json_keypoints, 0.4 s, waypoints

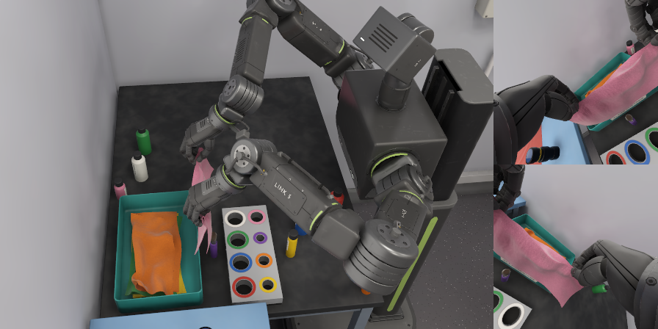R 500 38 253, 0 0 -100, 100 0 0, 0, tips 12 44 100, 14 53 106, 4 56 103, -11 50 102, -23 52 92. L 499 194 252, 0 0 -100, -100 0 0, 0, tips 10 -46 99, 14 -55 105, 3 -55 104, -10 -51 102, -23 -52 92. Base. Camera 509 853 1107, -10 -68 -73, -99 12 3
{"right": {"points": [499.7, 38.1, 372.8, 490.0, 38.4, 252.8, 510.0, 38.5, 252.9], "thumb": [12.4, 43.6, 99.6], "index": [14.3, 53.3, 105.5], "middle": [3.7, 55.9, 103.5], "ring": [-10.8, 50.3, 101.9], "little": [-23.5, 52.2, 91.6]}, "left": {"points": [498.3, 193.8, 371.7, 488.8, 193.7, 251.7, 508.8, 193.8, 251.7], "thumb": [9.9, -45.8, 99.0], "index": [13.5, -55.2, 105.1], "middle": [3.0, -55.3, 103.8], "ring": [-10.1, -51.0, 102.4], "little": [-23.5, -52.3, 91.9]}, "base": [0.0, 0.0, 0.000]}

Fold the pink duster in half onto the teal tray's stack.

{"right": {"points": [518.4, 39.9, 363.2, 508.7, 40.7, 243.1, 528.7, 40.5, 243.2], "thumb": [16.9, 63.6, 86.3], "index": [16.7, 31.1, 96.5], "middle": [3.4, 52.5, 102.4], "ring": [-10.8, 50.6, 101.9], "little": [-23.4, 52.8, 91.6]}, "left": {"points": [517.0, 196.8, 361.9, 507.5, 196.9, 241.8, 527.5, 196.9, 241.9], "thumb": [17.0, -66.4, 85.1], "index": [16.6, -33.5, 96.7], "middle": [3.9, -50.9, 102.4], "ring": [-10.1, -50.8, 102.3]}, "base": [0.0, -0.1, 0.001]}
